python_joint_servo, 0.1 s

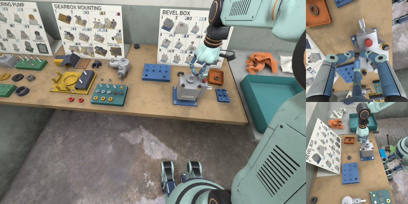R joints 1 11 92 0 66 -126, 470 -10 146, 0 0 -100, -58 82 0, 16, tips 0 -16 147, 14 8 147, -13 8 147. Torso joints 175. Camera 48 210 560, 53 0 -85, 0 -100 0
arm.servo_j([0.021, 0.195, 1.604, 0.004, 1.149, -2.206])
arm.gripper.move(0.016)
arm.move_thumb(0.000, -0.016, 0.147)
arm.move_index(0.014, 0.008, 0.147)
arm.move_middle(-0.013, 0.008, 0.147)
torso.move(0.175)

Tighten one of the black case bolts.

arm.servo_j([0.022, 0.194, 1.612, 0.005, 1.143, -2.722])
arm.move_thumb(0.000, -0.015, 0.147)
arm.move_index(0.013, 0.008, 0.147)
